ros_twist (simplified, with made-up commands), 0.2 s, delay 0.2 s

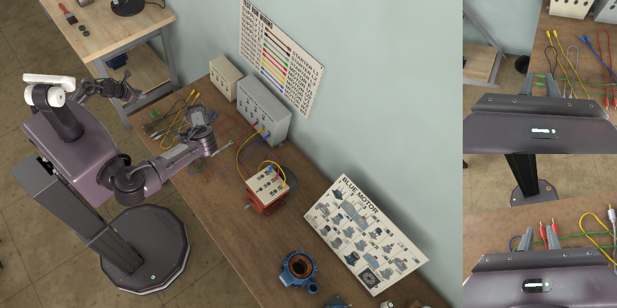R 384 -21 64, -55 13 -83, 23 97 0, 27. L 445 301 195, 65 0 -76, -6 -100 -6, 24. Base. Camera -23 -751 1520, 35 34 -87, 69 -72 0

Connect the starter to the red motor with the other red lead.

right_twist: {linear: {x: -0.004, y: 0.013, z: -0.092}, angular: {x: 0.00, y: 0.00, z: 0.00}}
right_gripper: {position: 0.027}
left_twist: {linear: {x: 0.000, y: 0.002, z: 0.000}, angular: {x: 0.00, y: 0.00, z: 0.00}}
left_gripper: {position: 0.024}
cmd_vel: {linear: {x: 0.000, y: 0.000}, angular: {z: 0.00}}
